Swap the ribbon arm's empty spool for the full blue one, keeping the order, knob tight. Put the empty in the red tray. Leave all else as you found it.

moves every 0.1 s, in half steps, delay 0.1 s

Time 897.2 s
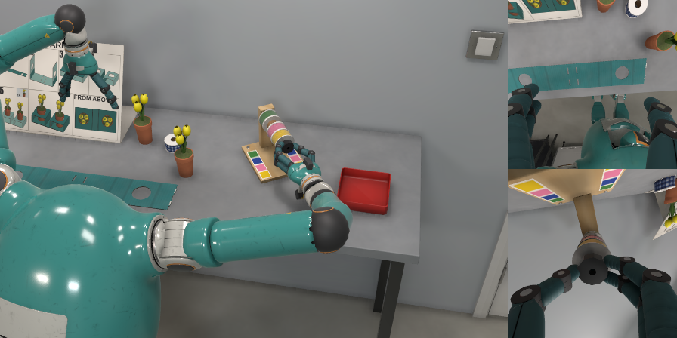C541 R517787591465500594407493465027t500477645i512522646m488520646e531745475 L385747596500600500595500468126t500575645i512426647m488426647e319723593

R501504496534500403500
R501504496534500403500
R501502496537500403500
R501502496536500405500
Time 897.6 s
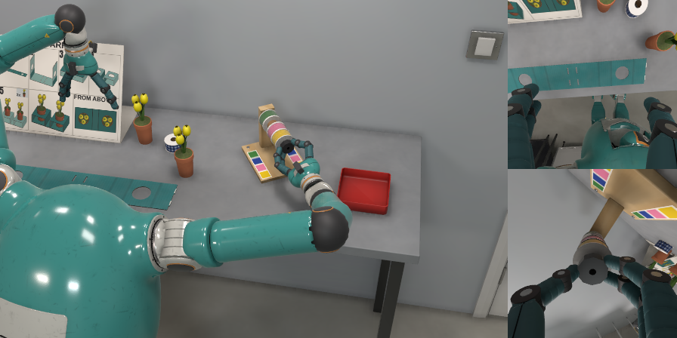C541 R517787591465500594428564473027t500477645i512522646m488520646e531745475 L385747596500600500595500468126t500575645i512426647m488426647e319723593

R503502497534500406500
R503502497530500421500
R503502497522500440500
R503502497514500465500
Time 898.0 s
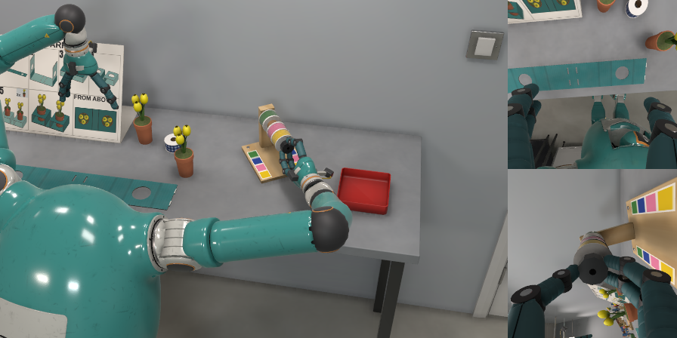C541 R517788591465500594486599494027t500477645i512522646m488520646e531745475 L385747596500600500595500468126t500575645i512426647m488426647e319723593

hold
hold
R500500500500500500500
hold
hold
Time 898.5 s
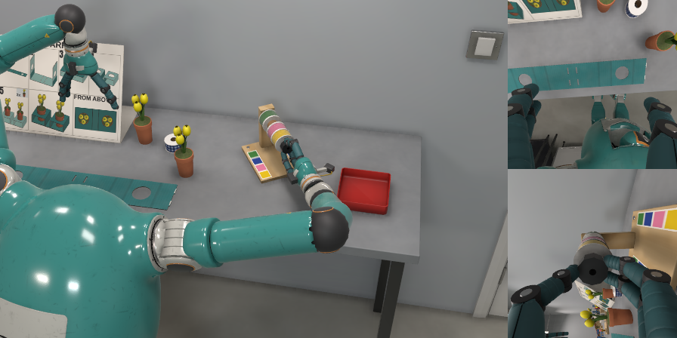C541 R517788591465500594502600501026t500477645i512522646m488520646e531746475 L385747596500600500595500468126t500575645i512426647m488426647e319723593

hold
R501500498t500524489i500480492m500482493
Rt500512496i500490497m500491497
Rt500499500i500500501m500500501
Rt500498500i500502500m500502500
Rt500498500i500503500m500503500
Rt500497500i500503500m500504500
Rt500493500i500507500m500508500
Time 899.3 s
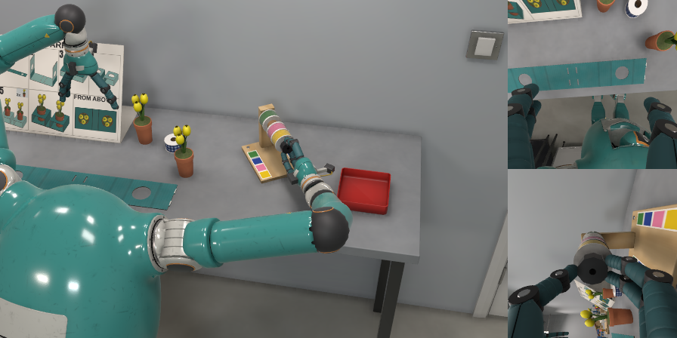C541 R517788591465500594502600501032t500474645i512524647m488523646e531745475 L385747596500600500595500468126t500575645i512426647m488426647e319723593

Rt500494500i500507500m500508500
Ri500505500m500505500
hold
hold
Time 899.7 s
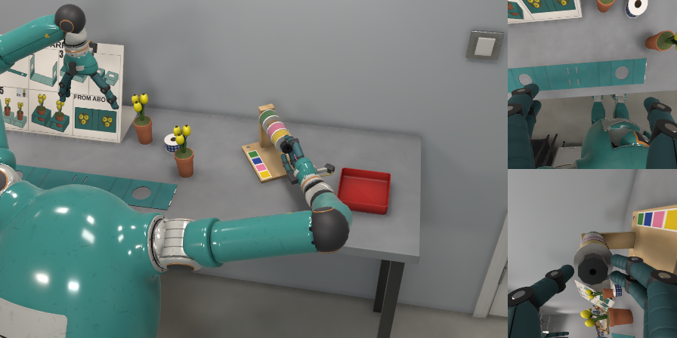C541 R517788591465500594502600501045t500468645i512531647m488531646e531745475 L385747596500600500595500468126t500575645i512426647m488426647e319723593

R500500500494500513500
R501500498486502532500
R501500498478502557500
R500500500470500579500
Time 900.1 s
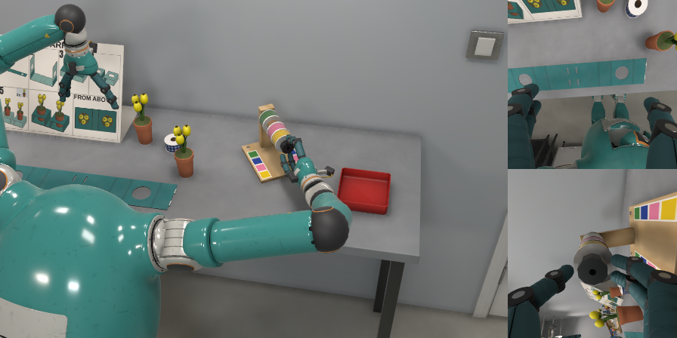C541 R517788591465501594490599496046t500468645i512531647m488531646e531745474 L385747596500600500595500468126t500575645i512426647m488426647e319723593

R500502500467500592500
R500502500464500595500
R500502500464500595500
R500500500464500595500
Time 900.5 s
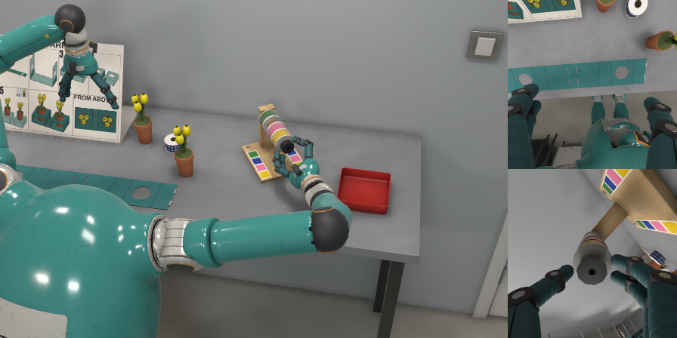C541 R517788591465500594427562472046t500468645i512531647m488531646e531745475 L385747596500600500595500468126t500575645i512426647m488426647e319723593

R500500500464500595500
R500498500464500595500
R500498500463500597500
R500500500463500597500
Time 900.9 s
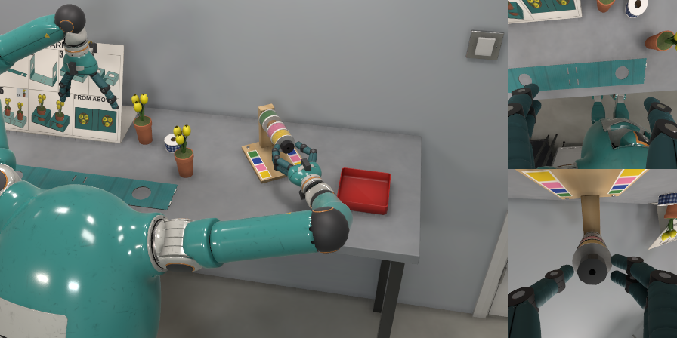C541 R517788591465500594406500465046t500468645i512531647m488531646e531745475 L385747596500600500595500468126t500575645i512426647m488426647e319723593

R500502500464502595500
R500500500464502595500
R500500500464500595500
R500500500464500595500
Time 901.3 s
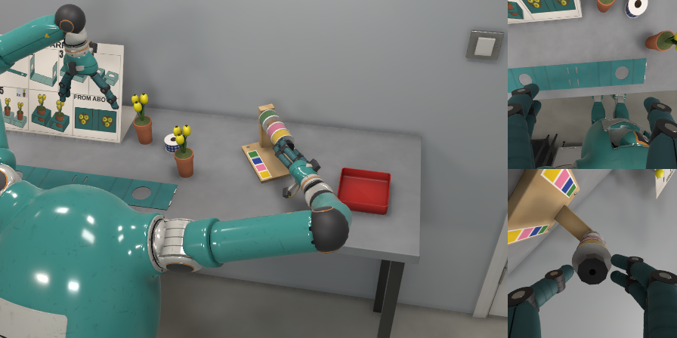C541 R517788591466500594433430476046t500468645i512531647m488531646e531745474 L385747596500600500595500468126t500575645i512426647m488426647e319723593

R500500500465500598500
R500500500466500597500
R499500502464500595500
R499500502464500595500
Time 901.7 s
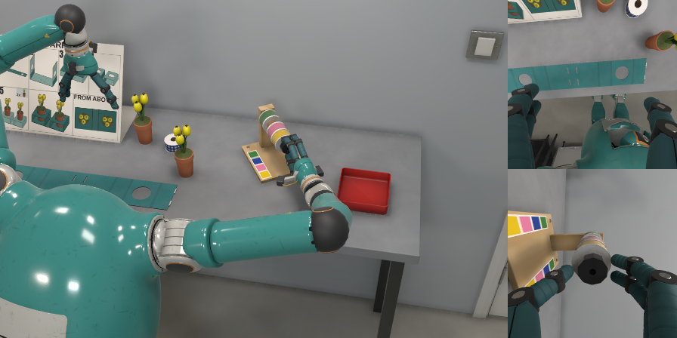C541 R517788591465500594507400503046t500468645i512531647m488531646e531745475 L385747596500600500595500468126t500575645i512426647m488426647e319723593

R500500500464500595500
R501500498463500597500
R500500500464500595500
R500500500464500595500
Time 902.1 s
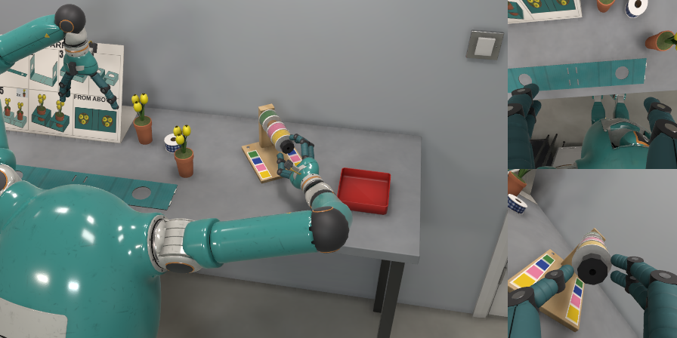C541 R517788591465501594564427524046t500468645i512531647m488531646e531745475 L385747596500600500595500468126t500575645i512426647m488426647e319723593

R502500501463500597500
R502498501463502597500
R500500500469502584500
R500500500477500564500
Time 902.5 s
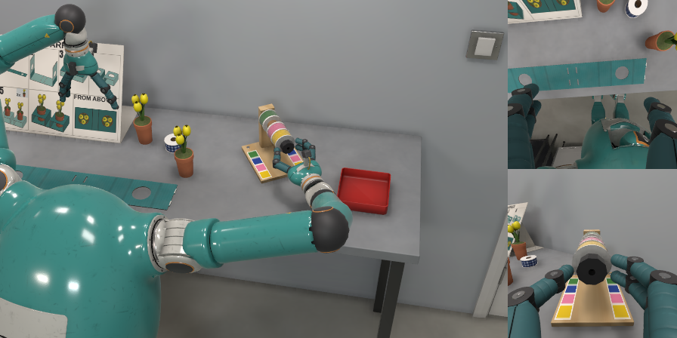C541 R517788591465501594594504534046t500468645i512531647m488531646e531745475 L385747596500600500595500468126t500575645i512426647m488426647e319723593

R500500500486500538500
R500500500494500516500
hold
hold
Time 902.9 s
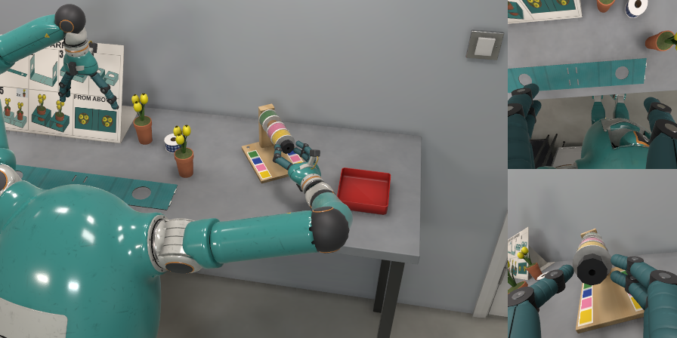C541 R517788591465500594589530533046t500468645i512531647m488531646e531745475 L385747596500600500595500468126t500575645i512426647m488426647e319723593

Ri500499500
Rt500505500i500495500m500495500
hold
Ri500495500
Rt500505500i500495500m500495500
Ri500495500m500495500
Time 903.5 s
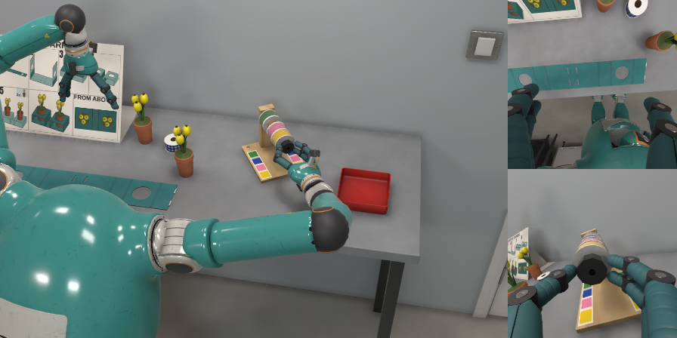C541 R517788591465500594590530533037t500472645i512527647m488526646e531745475 L385747596500600500595500468126t500575645i512426647m488426647e319723593

Rt500499500i500495500
Rt500499500i500495500m500495500
Ri500499500m500495500
R500500500505500488500m500495500
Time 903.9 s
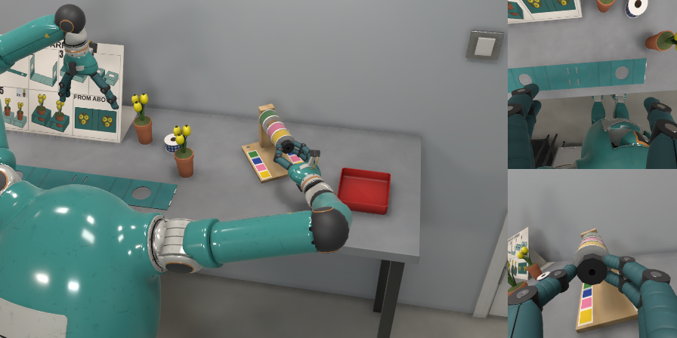C541 R517788591465500594590530533032t500472646i512522647m488522646e531745475 L385747596500600500595500468126t500575645i512426647m488426647e319723593

R498500499511500468500t500507498i500494498m500497499
R498500499522500443500t500517494i500486495m500490496
R500498500530500421500t500520493i500483494m500486494
R500498500534500409500i500483494
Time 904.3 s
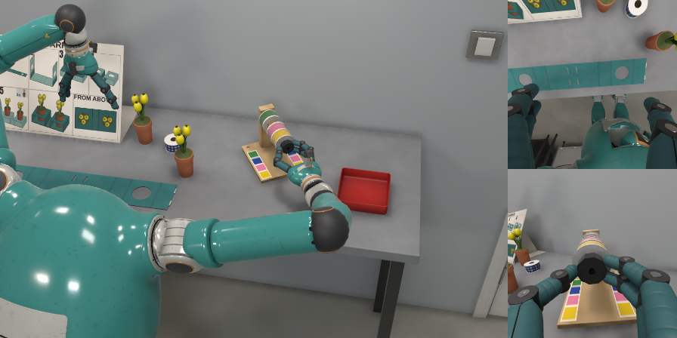C541 R517788591465500594594504535028t500475645i512521647m488519646e531745475 L385747596500600500595500468126t500575645i512426647m488426647e319723593

R500498497536500405500t500519494i500482494m500485495
R500498497537498403500t500520493
R498500499535498402500t500522491i500480492m500483493
R498500499534500403500t500525489i500478491m500481492
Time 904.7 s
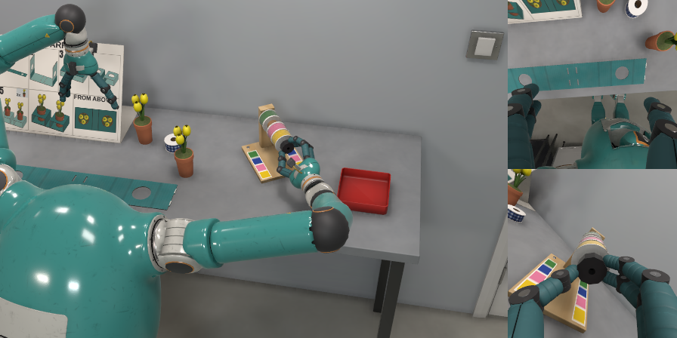C541 R517788591465500594565428524027t500476645i512521646m488519646e531745475 L385747596500600500595500468126t500575645i512426647m488426647e319723593

R500500497536500405500i500477491
R500500497537500403500
R500500497536500405500t500524490
R498502496534500403500
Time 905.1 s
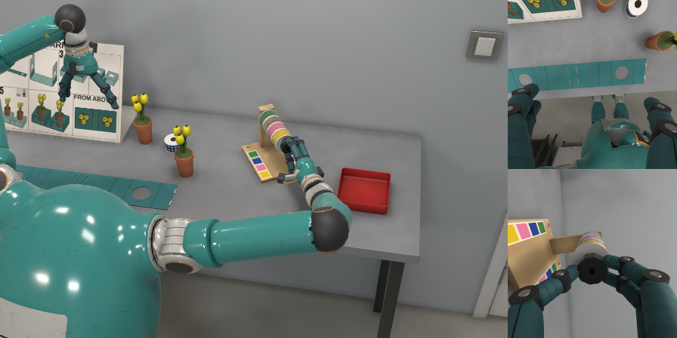C541 R517787591466500594499400499026t500476644i512521646m488518646e531745475 L385747596500600500595500468126t500575645i512426647m488426647e319723593

R500502497534500403500
R500502497534500403500
R500502497535500402500
R500502497534500403500
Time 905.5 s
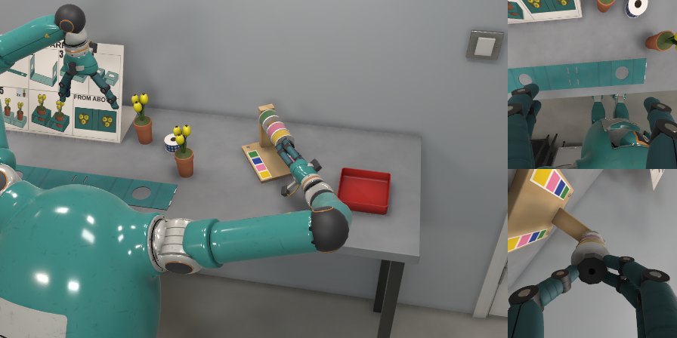C541 R517787591465500594434429476026t500476644i512521646m488518646e531745475 L385747596500600500595500468126t500575645i512426647m488426647e319723593

R500502497536500405500
R501502498534500403500
R503502497534500403500
R503502497536500405500
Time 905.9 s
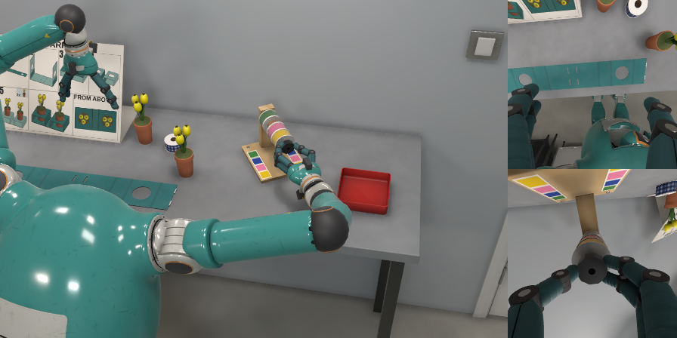C541 R517787591465500594406498465026t500476644i512521646m488518646e531745475 L385747596500600500595500468126t500575645i512426647m488426647e319723593

R501504498537500403500
R501502498537500403500
R503502497534500403500
R504502498536500405500
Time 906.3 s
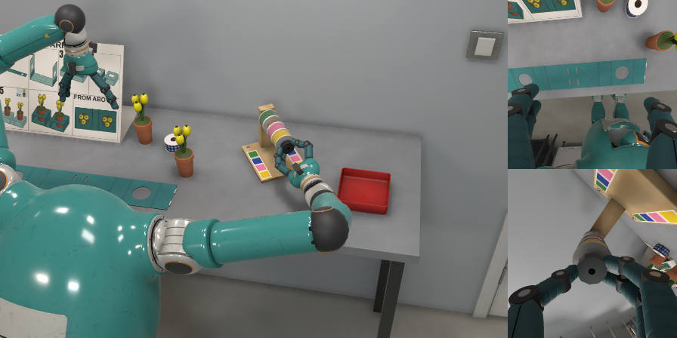C541 R517787591465500594432569474026t500476644i512521646m488518646e531745475 L385747596500600500595500468126t500575645i512426647m488426647e319723593

R504502498536500405500
R504500498532502415500
R503500497525502435500
R503500497515500460500
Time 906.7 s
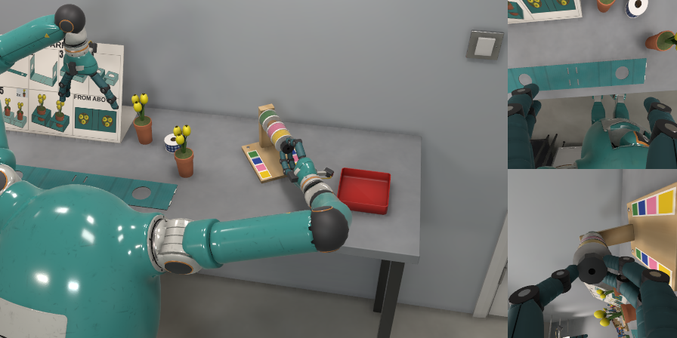C541 R517788591465500594490599496026t500476644i512521646m488518646e531745475 L385747596500600500595500468126t500575645i512426647m488426647e319723593

hold
hold
R500500500500500500500
hold
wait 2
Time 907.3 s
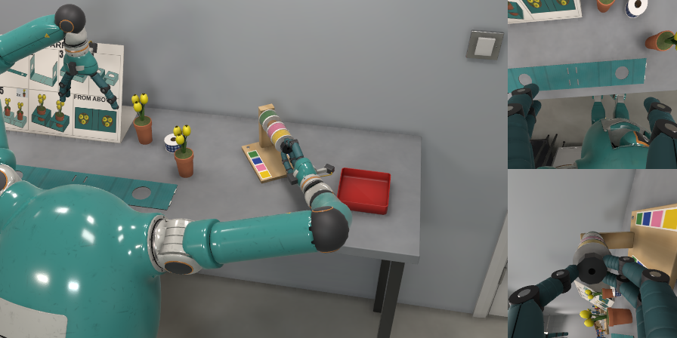C541 R517788591465501594502600500026t500476644i512521646m488518646e531745474 L385747596500600500595500468126t500575645i512426647m488426647e319723593

hold
Rt500514496i500487496m500490497
Rt500501500i500499500m500499500
Rt500499500i500501500m500501500
Rt500498500i500502500m500502500
Rt500497500i500503500m500503500
Rt500493500i500509500m500510500
Rt500493500m500511500
Rt500496500i500506500m500508500
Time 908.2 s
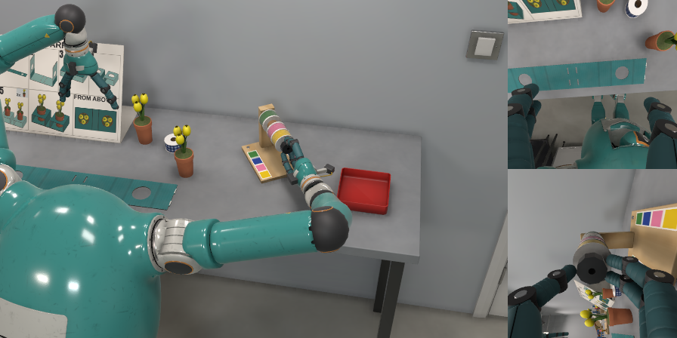C541 R517788591465501594502600500039t500470645i512527647m488525646e531745474 L385747596500600500595500468126t500575645i512426647m488426647e319723593

Rt500500501
hold
R501500498497500510500
R501500498490500528500
R503500500480500551500
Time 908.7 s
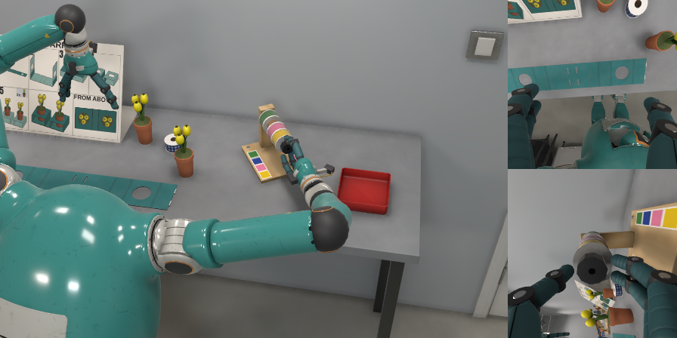C541 R517788591465501594501600500046t500468646i512531647m488531646e531745474 L385747596500600500595500468126t500575645i512426647m488426647e319723593

R502500501471500575500
R500500500467502590500
R500500500466502594500
R500500500464500595500
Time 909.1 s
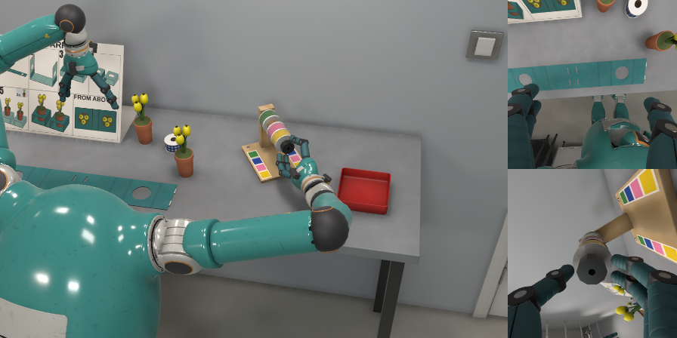C541 R517788590465501594450584481045t500468646i512531647m488531646e531745474 L385747596500600500595500468126t500575645i512426647m488426647e319723593

R502500501463500597500
R502500501463500597500
R500500500464500595500
R500500500466500597500
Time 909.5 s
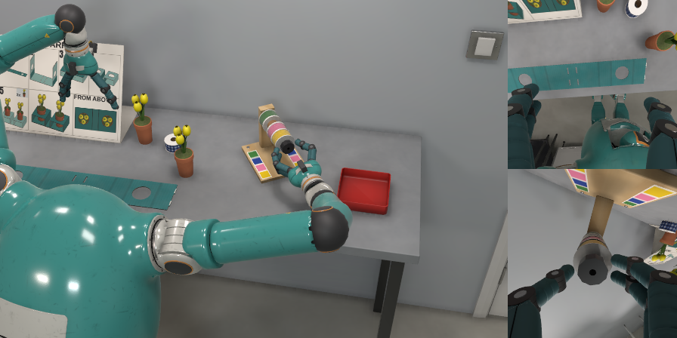C541 R517788591465501594411532467045t500468646i512531647m488531646e531745475 L385747596500600500595500468126t500575645i512426647m488426647e319723593

R500500500465502598500
R500500500464500595500
R498500499464500595500
R500500497463500597500
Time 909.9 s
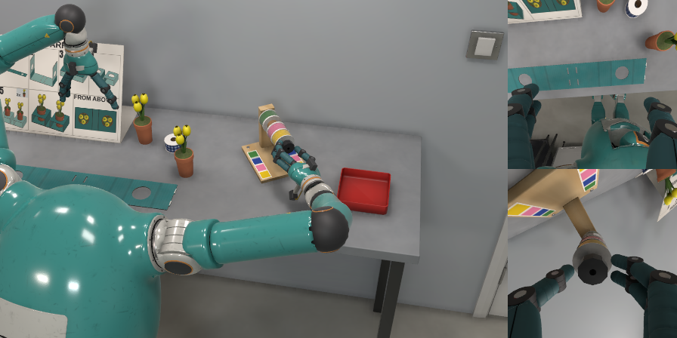C541 R517788591465500594420448470045t500468646i512531647m488531646e531745475 L385747596500600500595500468126t500575645i512426647m488426647e319723593

R501500498463500597500
R502500501464500595500
R499500502464500595500
R500500500464500595500
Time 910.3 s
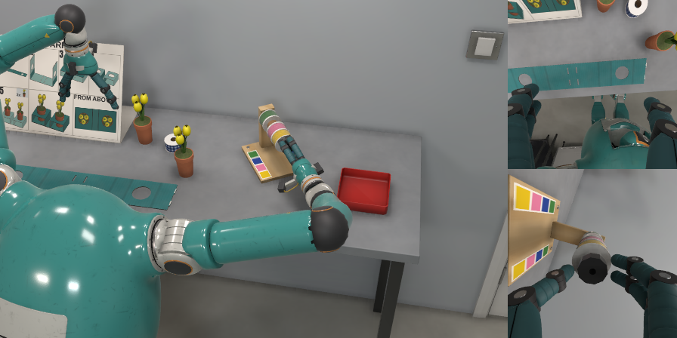C541 R517788590465500594468406489045t500468646i512531647m488531646e531745474 L385747596500600500595500468126t500575645i512426647m488426647e319723593

R500500500464500595500
R500500500464500595500
R500500500463500597500
R500500500464502595500
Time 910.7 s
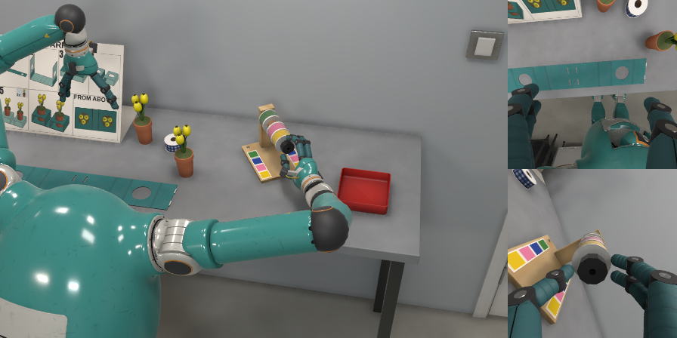C541 R517788590465500594546413518045t500468646i512531647m488531646e531745475 L385747596500600500595500468126t500575645i512426647m488426647e319723593

R499500502464502595500
R499500502465500598500
R500500500465500598500
R500500500468500585500
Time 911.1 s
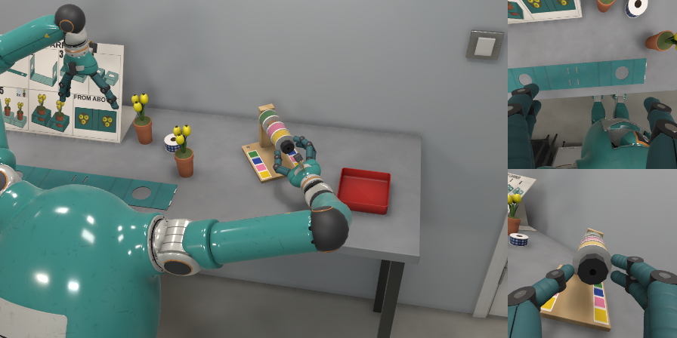C541 R517788591465500594590473533045t500468646i512531647m488531646e531745475 L385747596500600500595500468126t500575645i512426647m488426647e319723593

R500500500475500568500
R500500500484500544500
R500500500493500520500
R500500500498500506500
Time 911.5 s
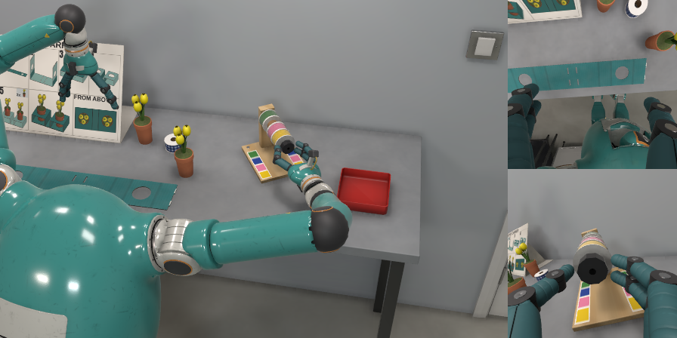C541 R517788591465500594590527533045t500468646i512531647m488531646e531745475 L385747596500600500595500468126t500575645i512426647m488426647e319723593

hold
hold
Rt500506499i500494499m500495500
hold
Rt500506500i500495500
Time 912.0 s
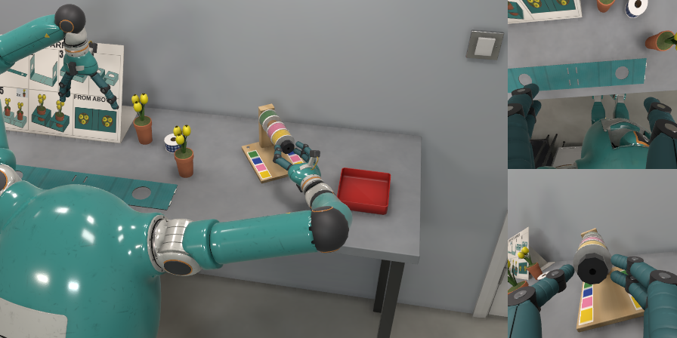C541 R517788591465500594589530533044t500469646i512530647m488530646e531745475 L385747596500600500595500468126t500575645i512426647m488426647e319723593

Rt500505500i500496500m500495500
Rt500499500i500496500m500495500
R502500501i500495500
Ri500495500m500495500
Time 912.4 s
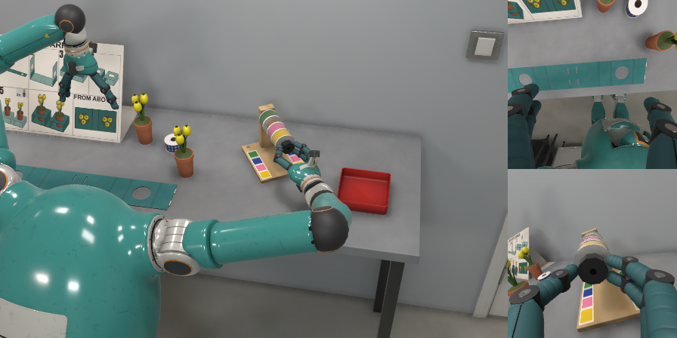C541 R517788591465500594589530533033t500474646i512525646m488525646e531745475 L385747596500600500595500468126t500575645i512426647m488426647e319723593

Ri500496500m500495500
R500500500503500490500i500500501m500495500
R498498499510500472500t500510497i500494498m500495498
R498498499520500449500t500520493i500486495m500488495
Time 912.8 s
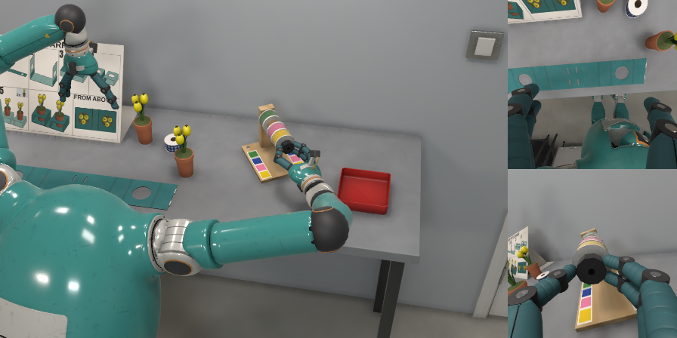C541 R517788591465501594590527533032t500472645i512521647m488521647e531745475 L385747596500600500595500468126t500575645i512426647m488426647e319723593

R500498500529500425500t500523492i500483494m500485494
R500500500533500410500t500518494i500485495m500486495
R501500498536500405500t500519494m500486495
R501500498537498403500
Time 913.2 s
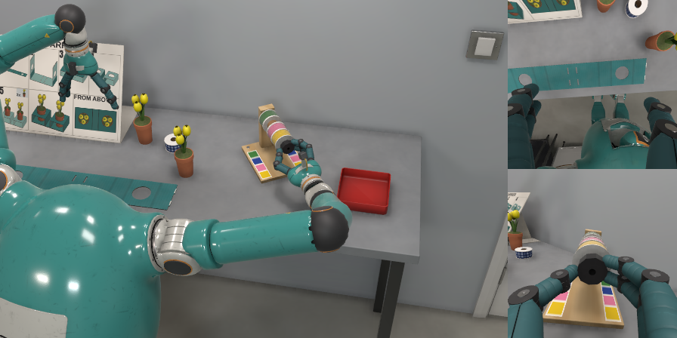C541 R517788591466500594590472533028t500475645i512520646m488520646e531745475 L385747596500600500595500468126t500575645i512426647m488426647e319723593

R501500498535498402500t500520493i500484494m500484494
R501500498536500405500t500522491i500482493m500482493
R498500499536500405500t500525490i500480493m500480493
R498500499537500403500t500526489i500479492m500480492
